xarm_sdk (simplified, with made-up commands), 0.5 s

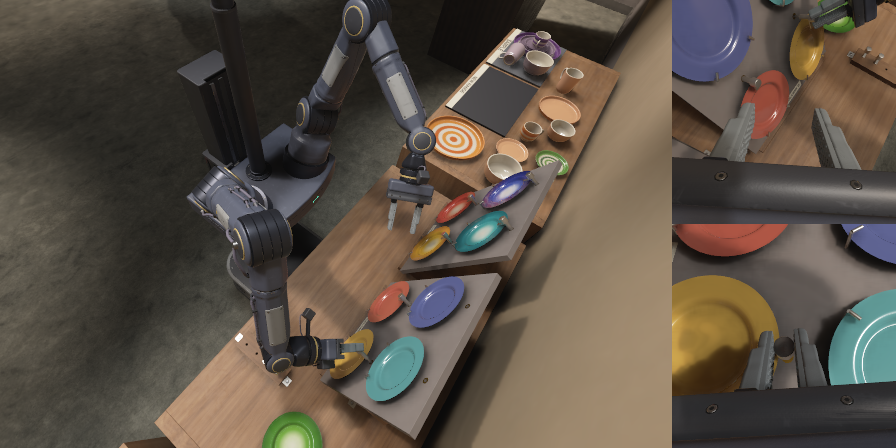R 581 -249 239, 61 66 -44, 44 18 88, 17. L 496 34 410, 35 -62 -70, -87 -49 1, 50. Base. Camera 589 -441 1147, -27 43 -86, 78 62 6
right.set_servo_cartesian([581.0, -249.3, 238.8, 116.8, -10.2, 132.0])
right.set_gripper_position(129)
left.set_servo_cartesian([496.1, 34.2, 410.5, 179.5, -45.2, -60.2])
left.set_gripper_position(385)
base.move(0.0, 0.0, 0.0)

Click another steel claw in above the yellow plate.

right.set_servo_cartesian([587.3, -249.9, 236.4, 116.8, -10.2, 132.0])
right.set_gripper_position(0)
left.set_servo_cartesian([496.1, 34.1, 410.4, 179.5, -45.2, -60.2])
base.move(-0.1, 0.0, 0.0)
